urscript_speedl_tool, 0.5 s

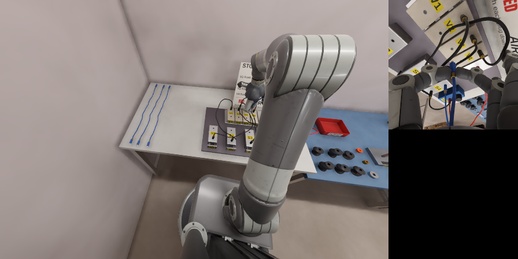R 342 587 527, 16 98 -9, 69 -4 73, 6, tips 0 -16 158, 30 95 177, 0 13 160, -30 94 176. Base. Head 13 57. Camera 1545, 0 84 54, 100 0 0

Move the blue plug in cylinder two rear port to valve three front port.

speedl(in_tool([0.009, -0.002, 0.066, 0.00, 0.00, 0.00]), a=5)
rq_move(255)
set_thumb([0.000, 0.000, 0.000])
set_index([0.000, 0.000, 0.000])
set_middle([0.000, 0.000, 0.000])
set_ring([0.000, 0.000, 0.000])
set_base([0.000, 0.000, 0.000])
set_head([0.00, 0.00])
